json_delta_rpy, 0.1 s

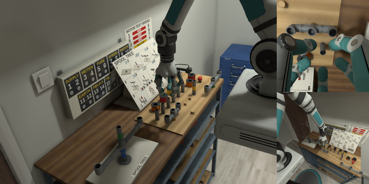R 476 -112 192, -1 1 -100, 79 61 0, 43, tips 0 -29 146, 28 -9 146, 17 24 147, -17 24 147, -28 -9 146. Base. Camera 12 757 767, 51 -70 -50, -84 -54 -10

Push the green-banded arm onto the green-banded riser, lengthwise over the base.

{"arm": {"position": {"x": -4.3, "y": -23.5, "z": -2.5}, "rotation": {"roll": 0.0, "pitch": 0.0, "yaw": -0.2}}}
